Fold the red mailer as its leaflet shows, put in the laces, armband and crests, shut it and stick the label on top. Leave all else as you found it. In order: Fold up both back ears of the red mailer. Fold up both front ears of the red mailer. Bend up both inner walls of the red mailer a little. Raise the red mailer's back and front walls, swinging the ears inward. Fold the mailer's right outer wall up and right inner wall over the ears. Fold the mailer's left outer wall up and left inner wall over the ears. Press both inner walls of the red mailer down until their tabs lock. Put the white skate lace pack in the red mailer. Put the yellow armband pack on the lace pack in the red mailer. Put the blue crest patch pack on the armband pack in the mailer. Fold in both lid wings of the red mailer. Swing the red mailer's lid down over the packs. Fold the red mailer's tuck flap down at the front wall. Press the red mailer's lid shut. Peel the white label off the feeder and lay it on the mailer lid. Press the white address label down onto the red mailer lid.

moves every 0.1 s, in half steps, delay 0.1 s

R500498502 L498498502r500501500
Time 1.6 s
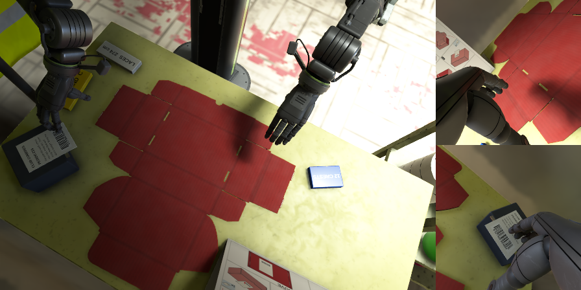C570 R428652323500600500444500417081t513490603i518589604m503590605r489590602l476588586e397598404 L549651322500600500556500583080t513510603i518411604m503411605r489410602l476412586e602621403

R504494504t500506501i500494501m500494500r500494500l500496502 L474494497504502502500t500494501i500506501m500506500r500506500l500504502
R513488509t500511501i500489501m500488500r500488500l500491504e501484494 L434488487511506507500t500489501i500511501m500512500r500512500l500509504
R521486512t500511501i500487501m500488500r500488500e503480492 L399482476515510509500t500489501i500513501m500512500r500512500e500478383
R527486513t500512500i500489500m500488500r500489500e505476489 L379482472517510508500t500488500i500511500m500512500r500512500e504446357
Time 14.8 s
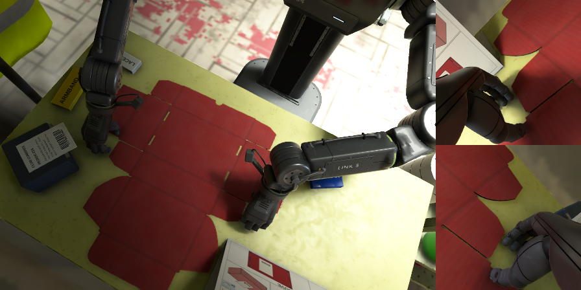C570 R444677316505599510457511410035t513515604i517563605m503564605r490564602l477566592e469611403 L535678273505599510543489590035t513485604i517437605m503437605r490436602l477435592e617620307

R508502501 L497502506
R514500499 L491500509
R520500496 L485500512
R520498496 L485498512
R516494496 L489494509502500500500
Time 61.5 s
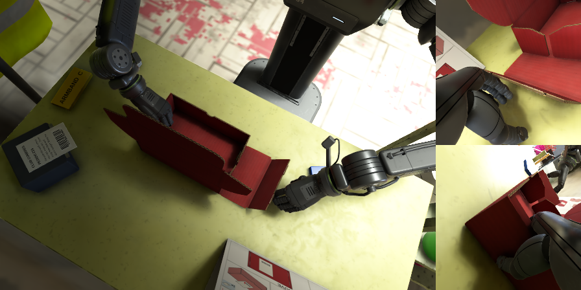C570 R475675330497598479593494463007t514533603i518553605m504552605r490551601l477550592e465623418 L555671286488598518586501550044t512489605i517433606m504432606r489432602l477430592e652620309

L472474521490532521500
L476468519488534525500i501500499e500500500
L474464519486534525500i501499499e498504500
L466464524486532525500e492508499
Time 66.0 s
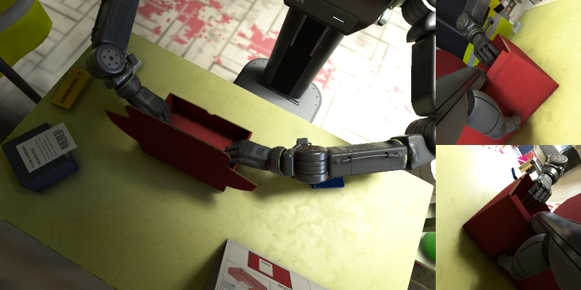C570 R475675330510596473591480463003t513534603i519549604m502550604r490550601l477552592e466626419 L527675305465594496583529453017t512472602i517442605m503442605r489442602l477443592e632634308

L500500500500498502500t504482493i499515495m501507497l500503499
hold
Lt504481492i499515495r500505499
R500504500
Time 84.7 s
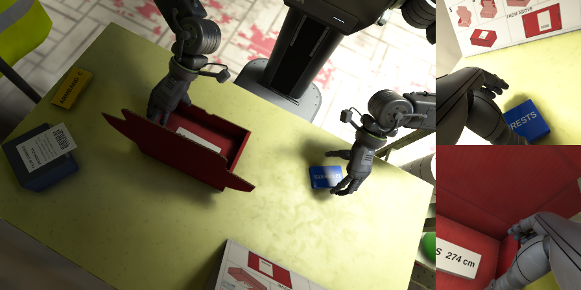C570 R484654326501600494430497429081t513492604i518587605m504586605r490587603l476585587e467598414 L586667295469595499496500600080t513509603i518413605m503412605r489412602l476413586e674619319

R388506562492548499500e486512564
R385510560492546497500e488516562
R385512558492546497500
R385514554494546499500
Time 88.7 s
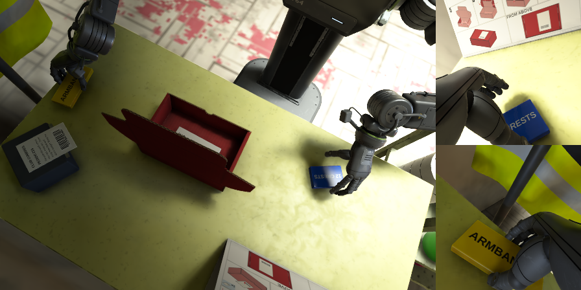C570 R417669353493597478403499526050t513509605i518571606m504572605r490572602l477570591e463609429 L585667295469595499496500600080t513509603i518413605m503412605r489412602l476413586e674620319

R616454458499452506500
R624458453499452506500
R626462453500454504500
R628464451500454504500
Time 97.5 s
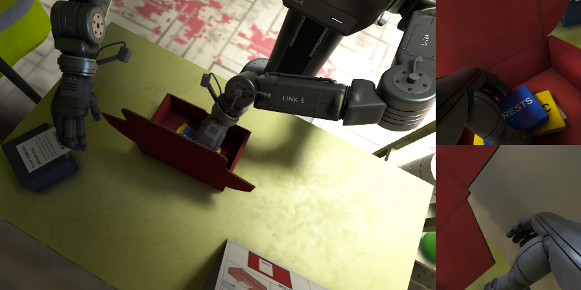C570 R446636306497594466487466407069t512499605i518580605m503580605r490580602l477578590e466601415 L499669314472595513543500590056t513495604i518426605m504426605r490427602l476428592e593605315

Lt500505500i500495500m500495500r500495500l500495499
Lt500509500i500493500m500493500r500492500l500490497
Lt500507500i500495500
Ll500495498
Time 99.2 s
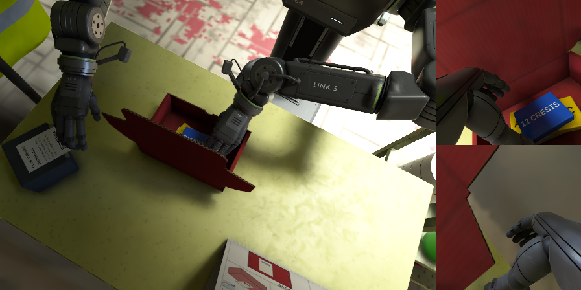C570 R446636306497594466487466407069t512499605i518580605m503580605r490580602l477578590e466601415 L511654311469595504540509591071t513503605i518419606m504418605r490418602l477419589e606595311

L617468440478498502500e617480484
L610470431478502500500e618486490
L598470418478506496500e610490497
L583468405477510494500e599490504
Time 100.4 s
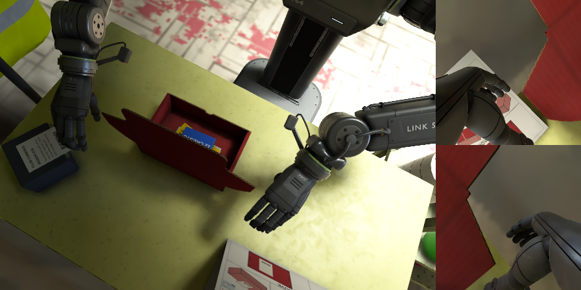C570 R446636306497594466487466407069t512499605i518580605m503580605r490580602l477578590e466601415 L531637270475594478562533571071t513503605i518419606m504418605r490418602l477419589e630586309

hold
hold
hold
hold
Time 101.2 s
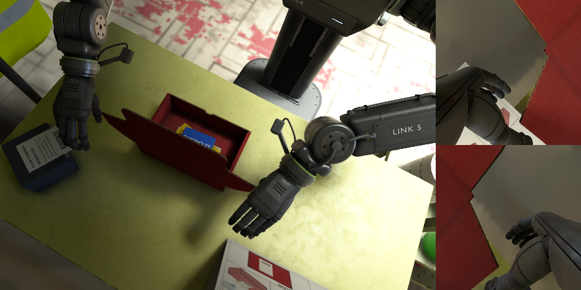C570 R447636305497594466487466407062t512502605i518576605m503576605r490577602l478574592e466600415 L524636268475594476565534568064t513499605i518422606m504422605r490423602l477422591e623585310

R523500510t500503500 L496500522t499496500i500504500m500504500r500503500
R523500514t501510500i500494500m500497500 L501500526t500499500i500499500m499500500
R526500523t502524497i500487499m500493499 L508500535t501488500i500505500m500503500
R531498531t504532494i500484498m500491498 L511500545t503475497i500512499m500506499
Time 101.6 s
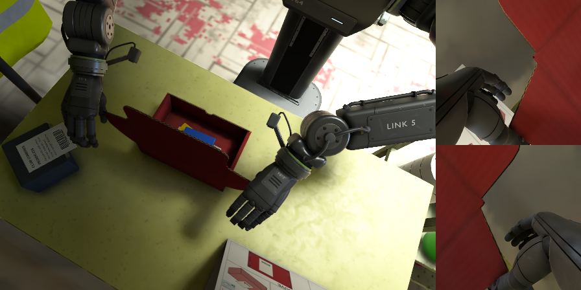C570 R450636307497594466487466407051t510508605i518570605m504573605r490574602l477573592e466599417 L523637271475594476565534568058t510496604i518425606m503425605r490426602l477424592e623585310

R544496540t504494500i500505500m500502500e496482539 L508498559t505465493i499518499m500510499
R556494541t507482502 L501496570t506506501i500497500m500499500
R564494534t510477502m500506501 L491496571t510518502e486488505
R561496524t514489500 L486496562t511525502e479488506
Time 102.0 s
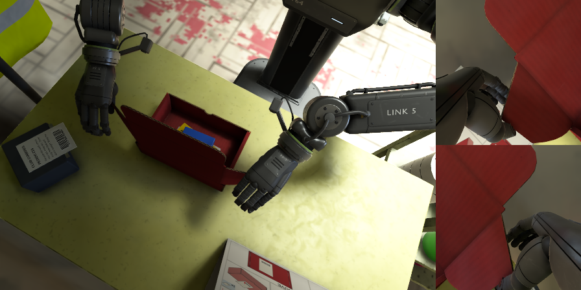C570 R456636313497594465488465407054t506505604i518571605m503572605r490573602l477573592e465597423 L525636280475594476565535568036t506482603i517434606m503431605r490426602l477424592e625585310

R546498515t512495500 L486498544t511515499e477490506
R533500507500502496500t509499500 L487500529502498502500
R522498500499504486500t506501500 L488498517509496509500t507503500
R520498496496506476500t499510501i500496500m500498500 L487498511518494518500t505499501
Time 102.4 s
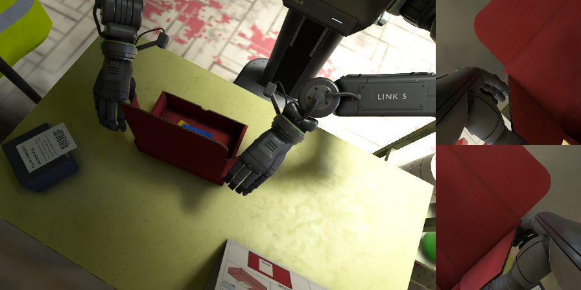C570 R463636315498594465487465407062t517498604i517573605m503573605r490573602l477573592e465596427 L522636287474594477564535568063t515503603i518427606m504427605r490426602l477424592e622583311

R517496492495508466500t497522500i500490500m500495500 L487498507523492526500t503497501
R517496488492508463500t498532497i500486499m500492499 L486498503525492530500t502495501
R517494488488506461500t500523497i500492499m500496499 L486496501524494534500t501493501
R515494486484504463500t502512498i500490499m500492499r500485500l500491500 L484494502522496536500t501492501
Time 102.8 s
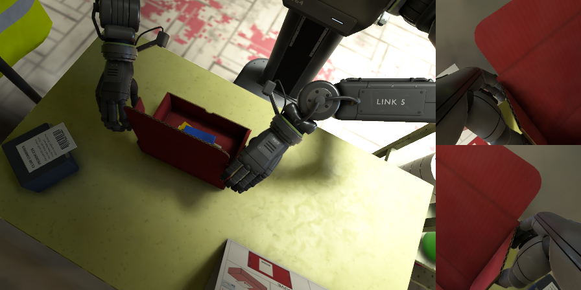C570 R466636314513592462477466409032t512521604i517563605m504567605r490573602l477573592e464597426 L519636288462592487557534575062t515502604i518427605m504427605r490426602l477424592e623587309

R515494486482502464500t502501500m500492500r500482500l500484500 L484494502518498536500t500493501i500502500m500501500r500502500l500502500e515544486
R513496487482502466500t502497501i501495500 L486496501516498535500t500478500i500510500m500506500r500506500l500506500e513542489
R509496491485500475500i501497500m500496501r500491499l500491499 L490498501511498525500t501464495i500518498m500510499
Rt504498501l500495499 L494498503506500516500t502463492i500518497m500510498
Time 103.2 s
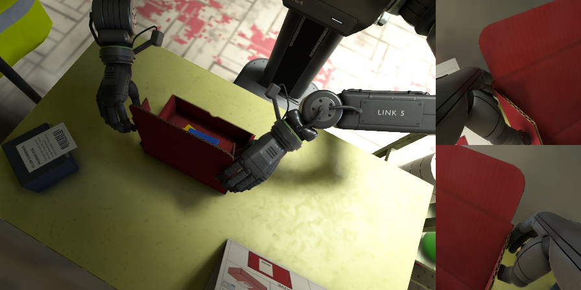C570 R468635311531584454469464412023t509522603i517557605m504559604r490556602l477558592e464601427 L516635288445583495549537579047t512491605i517432605m504430605r490430602l477429592e626594307

R506498499495500494500t504489502i500514501m500513501r500517500l500514500 Lt502479495i500511498m500506499
Rt505496501i500506501m500504500r500508500l500513501 Lt502492497i500510498m500511499r500506500l500506500
Rt506491501i500509500m500507500r500511500l500511499 Lt501503501i500507500m500508500r500512500l500512500
R504500500t507488500i500509500m500507500r500508499l500508499 Lt501506501i500505500r500515500l500515500
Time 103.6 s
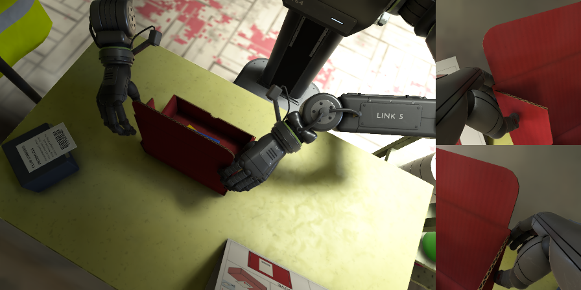C570 R469634311534581452467462413037t508515604i518564606m504565605r489565602l477568593e463603427 L515635289441581497547537580015t512470602i517443604m504442604r490435602l477434592e627596306

Rt508487500i500509500m500508500r500509500 Lt501505502m500502501r500512500l500511500
Rt508488499 Lt502503501i501501500l500507500
R502498502 L502500502500500500500
Rt507495500 L502500500
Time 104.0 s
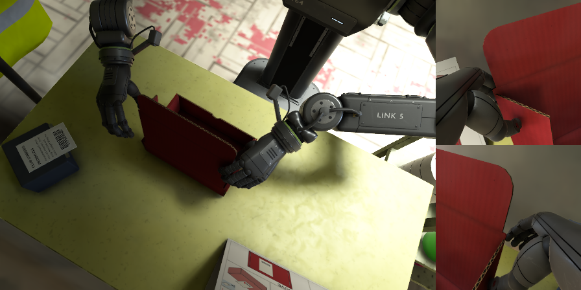C570 R469634311534581452467462413057t512503604i518572606m503573605r489573602l477575592e463603427 L515635289441581497547538580018t511477603i517446604m504446605r490449602l477447592e627596306

Rt506498500 Lt502499500i500502500m500501500r500501500l500501500
Rt505501501
Rt504503500 Lm500501500r500502500l500501500
Rt504504501 Lt502500501i500501500
R504500500t504505501 L500500502t502501501
R506500499t504506501 L500500504t502502501
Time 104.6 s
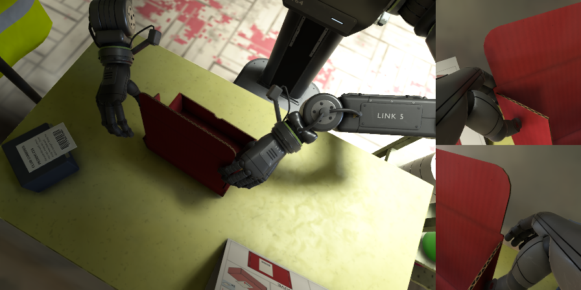C570 R468634311534581452467463413060t514500604i518573606m503573605r489573602l477575592e463603427 L515635288441581497547537580017t511476603i518446605m504447605r490451602l477449592e627596306

Rt504507500
Rt503507500 Li500501500
Rt503507500 Lt502501500m500500501
Rt503507500 Lt502501500
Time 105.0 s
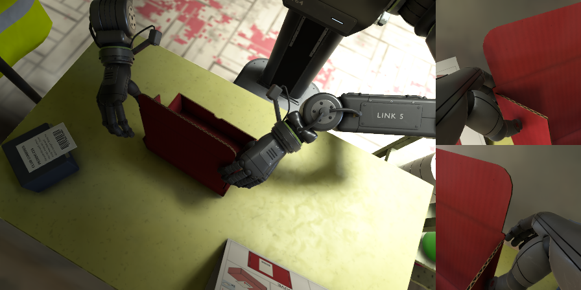C570 R469634311534581452467463413057t513503604i518573606m503573605r489573602l477575592e463603427 L515635289441581497547537580019t511478604i518445605m504447605r490451602l477449592e627596306

R502500500 Li500501500
hold
Lt502501501
hold
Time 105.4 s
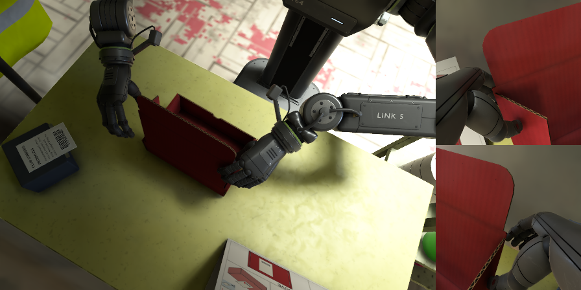C570 R469635311534581452467463413054t513506604i518573606m503573605r489573602l477575592e463603427 L515635289441581497547537580020t511479604i518445605m504446606r490451602l477449592e627596306

R494498503502504504500
R485500508507508507500 Lm500500499
R478502518507512509500t504504501
R477504528505512510500
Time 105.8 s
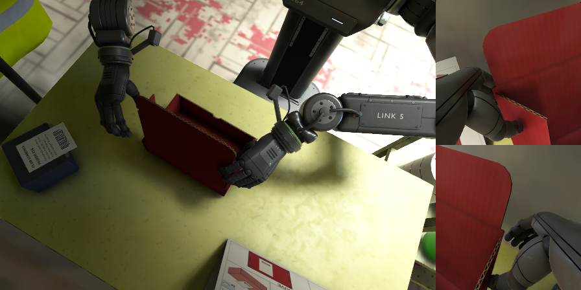C570 R467635312531583453466464413053t513507604i518573606m503573605r489573602l477575592e463603427 L515635289441581497547537580021t511480605i518445605m504447605r490451602l477449592e627596306

R491504531503510508500
R511506529502508504500t501499500
R530504519498506500500t500497500
R543502510496504496500t500495500
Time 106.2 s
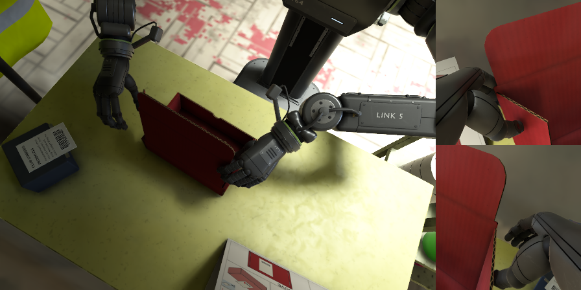C570 R466636316526584453462464415049t515511605i518573606m503573605r489573602l477575592e463601431 L515635289441581497547537580022t511480605i518445605m504446605r490451602l477449592e627596306

R548502497493502493500t500494500
R545502487493500489500t500494500
R535500486493500489500t501495500
R523500490t502496500
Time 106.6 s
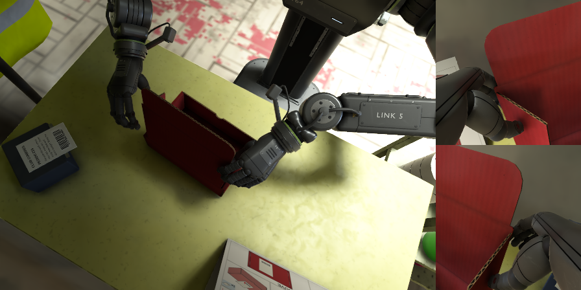C570 R472636316529582450460463416053t511507605i518573606m503573605r489573602l477575592e463602432 L515635289441581497547537580022t511480605i518445605m504446605r490451602l477449592e627596306

hold
Rt504497500
R504498500t505498500
hold
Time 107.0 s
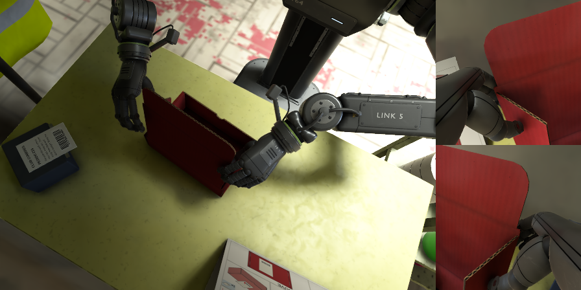C570 R474636315531580449459462417056t510504605i518573606m503573605r489573602l477575592e463603431 L515635289441581497547537580022t511480605i518446605m504446605r490451602l477449592e627596306

Rt503503500i500497500m500496500r500496500l500497500 L500500502500502502500
R504498502496504496500t502509500i500491500m500490500r500491500l500491500 L502502500503512506500t501500500
R504500504493508491500t502512500i500489500m500488500r500488500l500489500 L504504500505522512500t500501500i500499500m500499500r500499500l500499500
R503502506491512487500t502512500i500488500m500488500r500488500l500490500 L504506500508528515500t500502500
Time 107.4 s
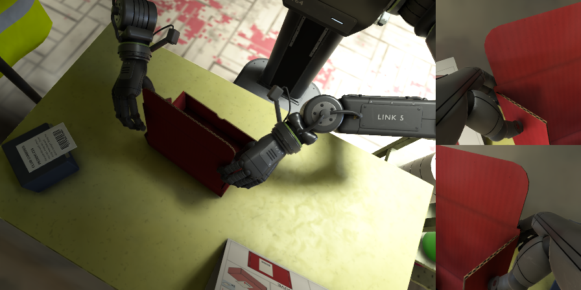C570 R474636315531579448458462418048t510506604i518567606m503567605r489568602l477569592e463603431 L515635289440580499549538578022t511480605i518445605m504446605r490451602l477449592e628597306

R503500506487510487500t503512500i500494500m500495500r500495500l500496500 L504508500506528519500m500499500
R506498501481502492500t503508500i500497500m500498500r500495500l500496500 L504506502502524522500r500499500l500499500
R510498495475492494500t504513498i500492498m500496499l500497500 L504508504497518526500
R509500493472484497500t505528491i499483495m500490497 L503508506493512529500
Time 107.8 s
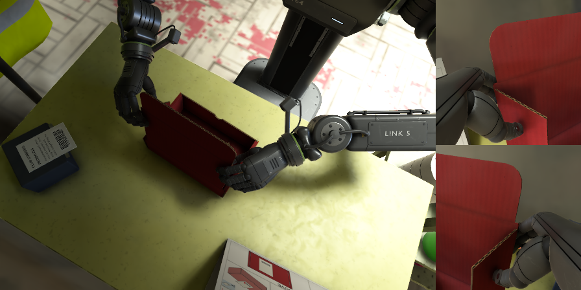C570 R475637315534573440453459422030t509516604i518559606m504559605r489559602l477561592e463608434 L515636289433573511556541572025t510482605i518443606m504445605r490450602l477448592e632602305

R508502495472480499500t507540482i499476491m500486495r500493500l500492500 L503512512493510527500t502500500
R508508501474476501500t506531486i499481493m500491497 L508516517490506525500t502499500
R511514509478474502500t503518492i500483494m500493498r500492500l500491500 L512520523490504521500
R514522517484474502500t500505499i501488496m500496500r500493500l500493500 L515524529491502515500
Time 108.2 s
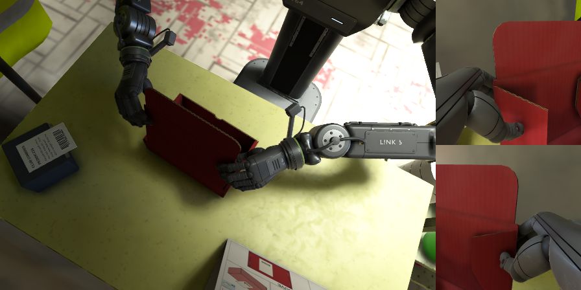C570 R476637314541563434461447425000t513537599i516550603m503548602r489552603l477554592e462613434 L516637291424564511554552566026t510483604i518443606m504445605r490450602l477448592e636615305

R514532521490476501500t499497502i501492498m500499501 L517530532493502511500i500502499
R514544521494476501500t498493503i501495499m500500501 L516538537495504509500
R512552521494474501500t496491503i500497500m500501501 L516544537497504508500i500503499
R508554519492474501500t497495502i500496500m500500501r500499500l500499500 L514550537495504509500t503497500i500502499m500499500l500498500
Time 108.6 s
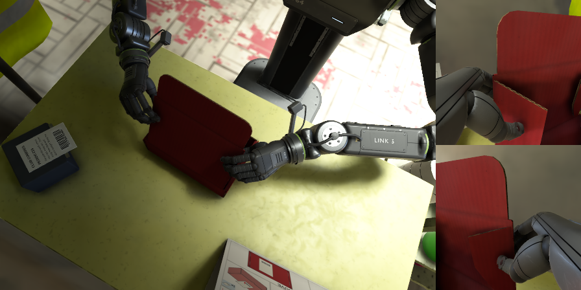C570 R478641318550559437472442424005t513531602i518549604m503547603r489546603l477548592e462612435 L518642296420559510551558563026t511482604i518443605m504445605r490448602l477448592e639627307

R504548520492478501500t498498501i500498500m500500501r500497500l500497500 L511548533495502507500t502492499i499503500m500501500l499499500e512560519
R503534514494484503500i500499500m500500501 L509534525t502486497i499505499m500504499r500504499l499500500
Rt500501500i500500501 L503520514498500502500t502482495i499508498m500506498r500506498
Rt500501500r500498499 Lt501487497i500506499m500504499r500504499
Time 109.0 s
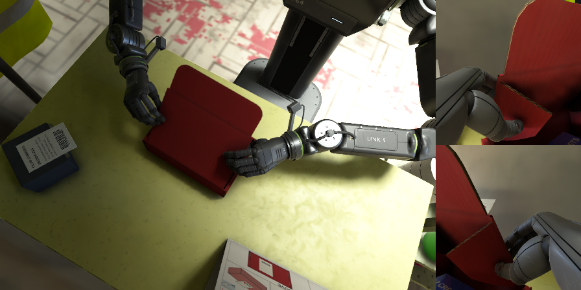C570 R479648321557557441481439423011t511524604i518548604m503547605r489545603l477545592e463613433 L520648300418557509550562561019t512477604i517445605m504445605r489446603l477447592e642636310

R500504498500500500500t502501500 Lt501494499i500503500l500502500
Lt499500500i500500501r500502499
Lt499502500i500498500m500501500
R502498500 Lt499502500
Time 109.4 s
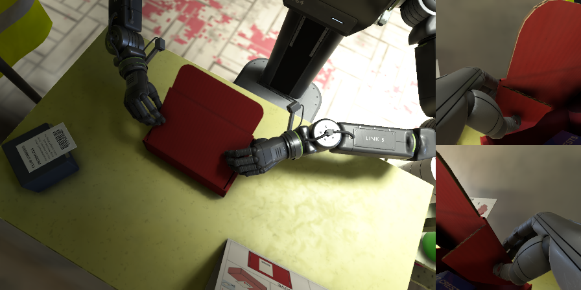C570 R479649321557557441482438423013t512522605i518548605m503547605r489544602l477545592e463614433 L520649301418557509550562561014t512473603i517447605m503446604r489447602l477449592e642637310

Rt500502500 Lt500502500i500498500r501501500
Lt501501501i500499500m500499501
hold
Lr500501500
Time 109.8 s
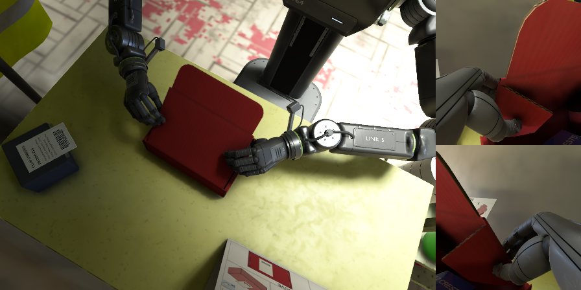C570 R479649321557557441482438423013t512522605i518548605m503547605r489544602l477545592e463614433 L520649301418557509550562561020t511477604i517445605m503445605r490446602l477449592e642637310

R502500500 Lt501500500
Rm500501501 Lt501498499i500501500m500502499r500502499
Rt500496501i500507502m500508502r500507502l498507501 L500500502508500497500t502487496i500508498m500506497r500506498
R500500500t500482501i500525502m500525503r499525503l496524501 L500500500514500495500t504471489i500516495m500510496r500507497
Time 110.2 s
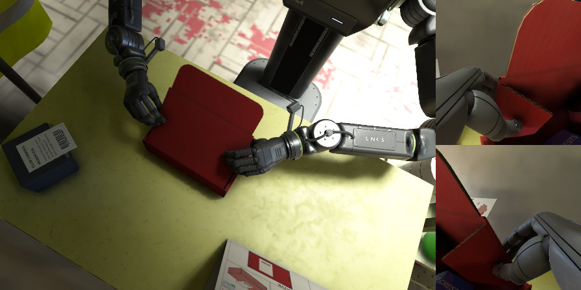C570 R479649321557557441482438423014t512522605i518548605m503548605r489544603l477545592e463614433 L520649300418557509550562561020t511478604i517445605m503445605r490445602l477449592e642637310

R494498505t501471499i500537499m500536501r500535502l499536497 L500502498521500494500t507460479i499522491m501514494r500509497
R487498509t501472497i500533497r500536498l500530495 L502502498523500492500t505467481r501508497
R470494521m500520497r501523497 L502502498525500491500t504472483i499518492m500513495l500502500
R451488533t500492498r501513497l502510495 L502502496525498489500t504471482l500503500
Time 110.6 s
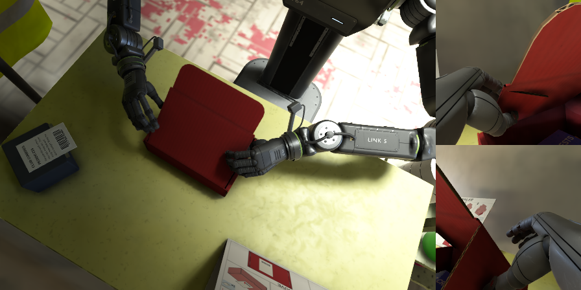C570 R478649322557557441482438423078t513493604i518585605m503583607r489582604l475580590e463613433 L520649300420558515552554567002t512466601i517452603m504449604r490448601l477449592e642633309

R446460540 L504504496527498489500t505470481i500518492m500515494r500508497l501502500
R452430541 L503506494527498489500t506467479i500518491m501516493l501503499
R474410519504508504500t500501500l500502499 L503508494527498489500
R497406488511520507500 L503510492527498489500i500515492m502517492
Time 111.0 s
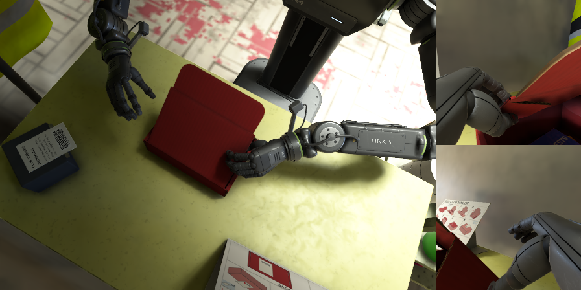C570 R469642328557557441482438423081t512489603i518589604m503589605r489590602l477587586e463610438 L519648300423559523554542573003t510469603i517456603m501449605r490448601l476449592e641627307

R524418459517530510500 L505512491529498489500i499512494l502503499
R545434445520534514500 L505512491529498489500
R565446445522536514500 L503512494525500489500
R579454448523534514500 Lt509463477m501516492l500504499
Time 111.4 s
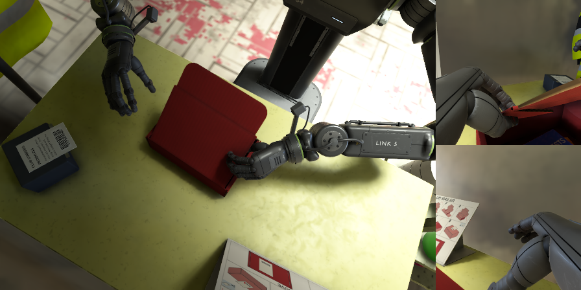C570 R473630322544565438473444421081t513490603i518589604m503589605r490590602l476588586e463601439 L520647299425559529555531578004t509470603i515457602m504450605r490447601l477447592e640622306

R590460457527532513500 Lt510461475i502515492m500513494r500503499l500503499
R597464464532530515500
R600468472534530515500e551388430
R602470478536528514500e555402430 L502518500
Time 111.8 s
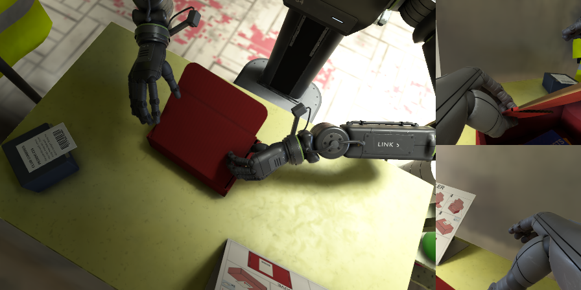C570 R487623315528577443462454420081t512490603i518589604m503589605r490590602l476588586e467585431 L520647299426559531556528578004t509470603i516458602m502449605r490446601l477446592e640619306

R601474484538524514500e557418428
R601478488538522514500e559430426
R597488488538520514500e554452422
R589498487533516513500e552466420
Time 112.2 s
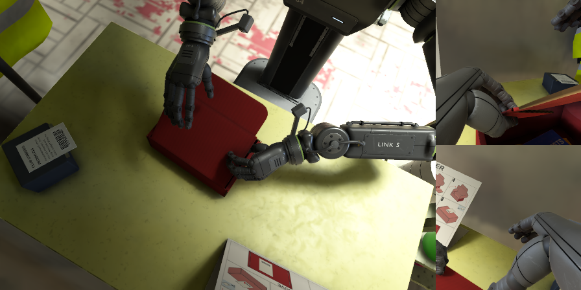C570 R502619313514589456453467418081t512490603i518589604m503589605r490590602l476588586e477570419 L520647299426559532556528578004t509470603i516458602m502449605r491446601l477446592e640619306

R565504487525510510500e540480440
hold
R514502497
hold
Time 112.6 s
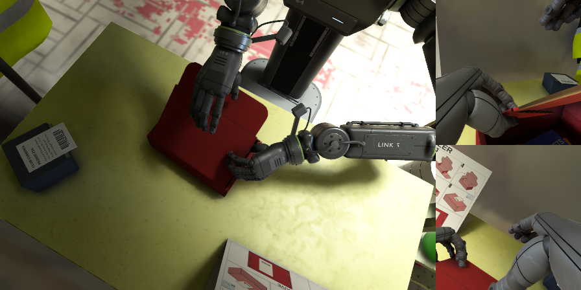C570 R512619311507594468450475417081t512490603i518589604m503589605r490590602l476588586e484566409 L520647299426559532556528578004t509470603i516458602m502449605r491446601l477446592e639619306

hold
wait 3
R496502498
hold
hold
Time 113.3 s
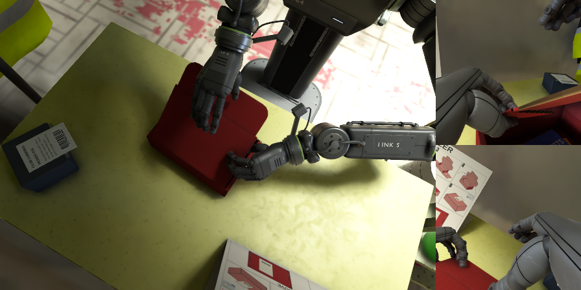C570 R512620311507595468450476417081t512490603i518589604m503589605r490590602l476588586e484566409 L520647299426559532556528578004t509470603i516458602m502449605r491446601l477446592e640619306

hold
hold
hold
hold
R500500498
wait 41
R520520514500508500500
R537538526500514500500
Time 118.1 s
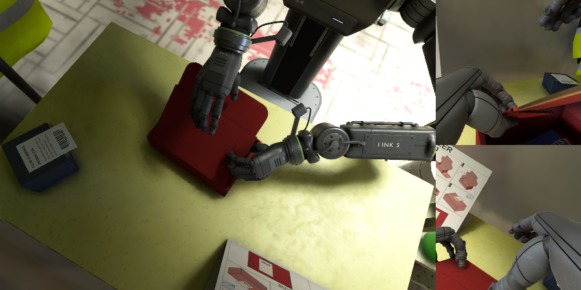C570 R512620311507595468450476417081t512490603i518589604m503589605r490590602l476588586e484566408 L520647299426559532556528578004t509470603i516458602m502449605r491446601l477446592e640619306

R539546532496512502500
R529546527494506505500
R516550518492502505500
R507558509491502507500t501497500e495522474
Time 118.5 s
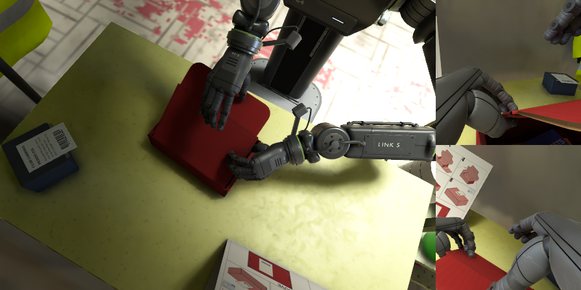C570 R517625315504594466446474420081t512492603i518589604m503589605r490590602l476588586e485566406 L520648299426559532556528578004t508470603i516459602m502449605r491446601l477445592e640619306

R500564500487500509500e495530466 Lt512461475i500512493r499504499l500503500
R493562491483500512500e492536463
R486558483479500514500e492542463
R484552478479500514500t499501500 L498512502506500495500
